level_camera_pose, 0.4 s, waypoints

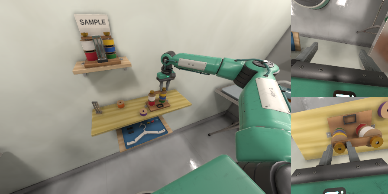R 132 381 577, -1 100 0, -93 -1 -37, 37. L -519 335 45, 0 100 0, -93 0 -36, 110. Base. Head -21 38. Camera 510, 0 62 78, 100 0 0
R533595394499600500407499463037 L370584261500600500407500464110 B500500500 E500500

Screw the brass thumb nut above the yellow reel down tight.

R532595394500600500408500462022
